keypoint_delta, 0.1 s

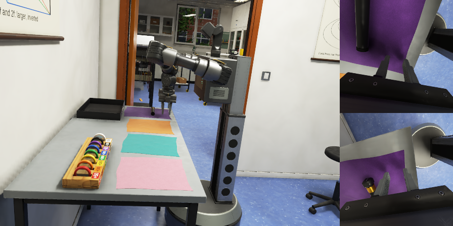R 5 429 1878, 0 100 0, 100 0 7, 35. L 14 434 1718, 0 100 0, 100 0 7, 34. Base. Camera 464, 2 25 97, 100 -9 0

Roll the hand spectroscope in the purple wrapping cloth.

R501514500500500499500500499 L503510500500500501500500501 B500500500
